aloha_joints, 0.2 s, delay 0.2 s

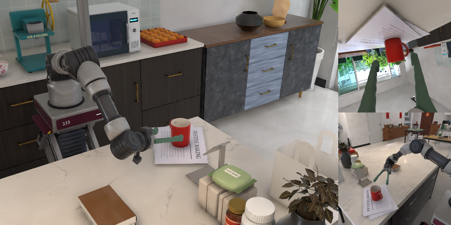R joints 8 65 10 67 52 91 43, 596 196 95, -38 87 -31, -91 -40 -2, 96. Torso joints 239. Camera 1622 -483 801, -74 50 -45, 56 83 0
[0.132, 1.132, 0.166, 1.176, 0.914, 1.595, 0.750, 1.00, 0.239]

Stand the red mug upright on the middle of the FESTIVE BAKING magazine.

[0.142, 1.128, 0.166, 1.156, 0.911, 1.622, 0.767, 1.00, 0.239]
